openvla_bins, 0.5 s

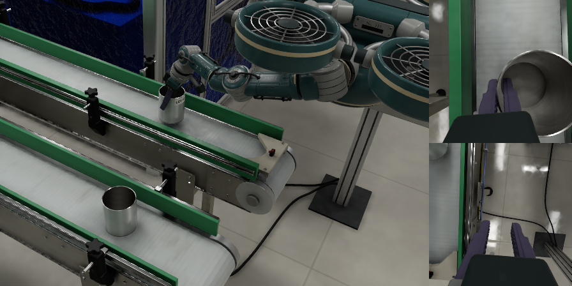R 95 -298 1582, -20 71 68, 47 -54 70, 29. L -167 -128 1552, -41 60 69, 41 -55 72, 7. Camera 1006, 8 -76 -64

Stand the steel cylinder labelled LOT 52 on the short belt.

128 128 128 128 128 128 92 131 93 98 128 128 128 1
